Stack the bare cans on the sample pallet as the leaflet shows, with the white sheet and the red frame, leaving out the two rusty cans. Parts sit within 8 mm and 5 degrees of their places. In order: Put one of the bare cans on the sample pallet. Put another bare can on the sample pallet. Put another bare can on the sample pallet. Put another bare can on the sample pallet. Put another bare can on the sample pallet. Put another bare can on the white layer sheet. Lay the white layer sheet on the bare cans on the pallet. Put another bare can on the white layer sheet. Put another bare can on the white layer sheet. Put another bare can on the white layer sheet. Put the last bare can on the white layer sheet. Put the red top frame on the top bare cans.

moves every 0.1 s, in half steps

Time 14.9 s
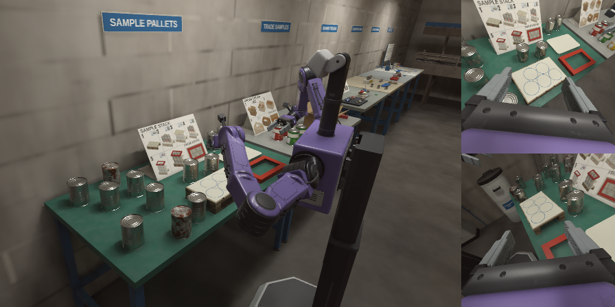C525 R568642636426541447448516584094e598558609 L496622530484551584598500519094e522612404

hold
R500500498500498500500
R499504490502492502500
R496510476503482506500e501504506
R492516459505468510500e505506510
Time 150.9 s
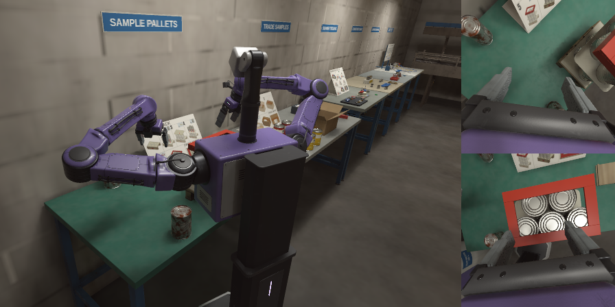C525 R500609565468591526562500578094e597570576 L425631546503590544600500493094e394606447

hold
hold
hold
hold
hold
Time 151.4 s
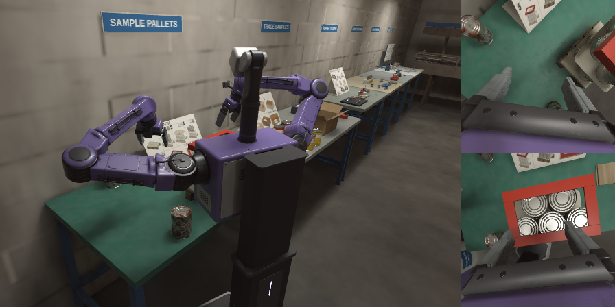C525 R500609565468591526562500578094e597570576 L425631546503590544600500493094e394606447

done
